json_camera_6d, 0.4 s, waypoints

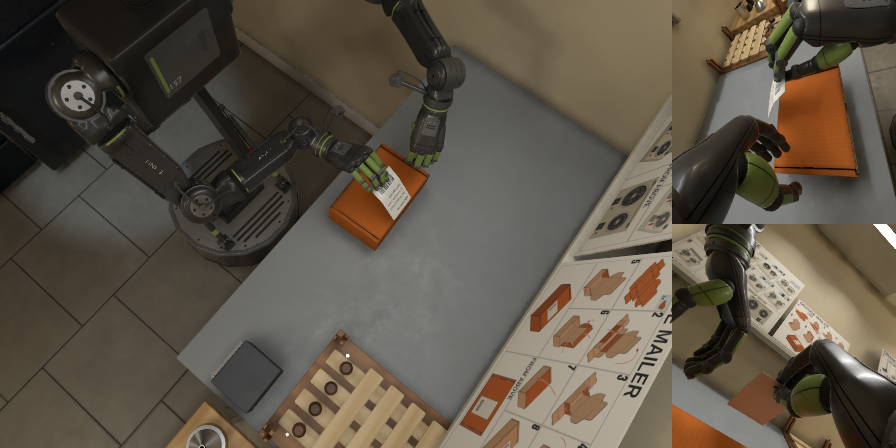R 107 -105 1087, 67 66 33, 45 -2 -89, 0, tips 15 43 124, 21 53 125, 4 53 125, -12 51 120, -27 51 109. L 192 -189 1155, -6 16 99, 16 -97 17, 41, tips 15 -18 124, 21 -75 126, 4 -75 125, -13 -76 122, -27 -78 109. Base. Camera 1982, 3 -32 -95
{"right": {"position": [0.107, -0.105, 1.087], "rotation": [0.583, -0.748, 0.317, 0.454, -0.024, -0.891], "gripper": 0.000, "thumb": [0.015, 0.043, 0.124], "index": [0.021, 0.053, 0.125], "middle": [0.004, 0.053, 0.125], "ring": [-0.012, 0.051, 0.120], "little": [-0.027, 0.051, 0.109]}, "left": {"position": [0.192, -0.189, 1.155], "rotation": [-0.986, -0.163, -0.034, 0.156, -0.974, 0.166], "gripper": 0.041, "thumb": [0.015, -0.018, 0.124], "index": [0.021, -0.075, 0.126], "middle": [0.004, -0.075, 0.125], "ring": [-0.013, -0.076, 0.122], "little": [-0.027, -0.078, 0.109]}, "base": [0.000, 0.000, 0.000]}

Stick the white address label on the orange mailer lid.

{"right": {"position": [0.096, -0.108, 1.105], "rotation": [0.583, -0.748, 0.318, 0.454, -0.024, -0.891], "gripper": 0.000, "thumb": [0.016, 0.056, 0.119], "index": [0.020, 0.045, 0.121], "middle": [0.004, 0.049, 0.123], "ring": [-0.012, 0.050, 0.120], "little": [-0.027, 0.051, 0.109]}, "left": {"position": [0.182, -0.152, 1.165], "rotation": [-0.987, -0.156, -0.038, 0.148, -0.975, 0.167], "gripper": 0.042, "thumb": [0.014, -0.018, 0.124], "index": [0.021, -0.075, 0.126], "middle": [0.004, -0.076, 0.125], "ring": [-0.013, -0.075, 0.122], "little": [-0.027, -0.078, 0.109]}, "base": [0.000, 0.000, 0.000]}
